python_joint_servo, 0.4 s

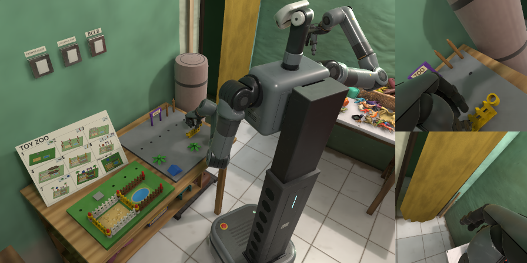R joints -28 68 66 122 -105 98 -156, 359 -451 485, 0 -1 -100, 92 -39 0, 96, tips 17 -13 122, 29 106 123, 6 107 125, -18 107 121. L joints -7 14 -31 106 -20 -69 53, 484 167 75, 0 0 -100, -95 -30 0, 13, tips 17 -33 123, 25 -62 124, 6 -63 124, -13 -40 67. Torso joints 754. Base. Camera -659 782 1107, 67 -38 -64, -47 -88 3
right.servo_j([-0.496, 1.194, 1.153, 2.129, -1.831, 1.706, -2.726])
right.gripper.move(0.096)
right.move_thumb(0.017, -0.013, 0.122)
right.move_index(0.029, 0.106, 0.123)
right.move_middle(0.006, 0.107, 0.125)
right.move_ring(-0.018, 0.107, 0.121)
left.servo_j([-0.120, 0.247, -0.542, 1.852, -0.351, -1.207, 0.931])
left.gripper.move(0.013)
left.move_thumb(0.017, -0.033, 0.123)
left.move_index(0.025, -0.062, 0.124)
left.move_middle(0.006, -0.063, 0.124)
left.move_ring(-0.013, -0.040, 0.067)
torso.move(0.754)
base.move(0.000, 0.000, 0.000)

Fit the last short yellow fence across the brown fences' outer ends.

left.servo_j([-0.123, 0.244, -0.545, 1.811, -0.363, -1.167, 0.950])
left.gripper.move(0.014)
left.move_thumb(0.017, -0.031, 0.123)
left.move_index(0.025, -0.063, 0.124)
left.move_middle(0.006, -0.062, 0.124)
left.move_ring(-0.013, -0.040, 0.066)
